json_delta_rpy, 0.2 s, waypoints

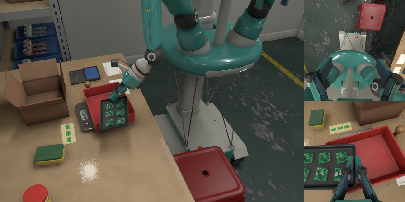R 306 -602 112, -11 -68 -73, -98 19 -3, 2. L 371 -23 427, 0 0 -100, 0 -100 0, 96. Camera 1125 -725 789, -72 25 -65, 32 95 1

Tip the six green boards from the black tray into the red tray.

{"right": {"position": {"x": -42.8, "y": 32.6, "z": -0.3}, "rotation": {"roll": 1.7, "pitch": 0.6, "yaw": -3.0}, "grip": 0.00}, "left": {"position": {"x": -0.1, "y": 0.1, "z": 0.0}, "rotation": {"roll": 0.0, "pitch": -0.1, "yaw": 0.0}}}
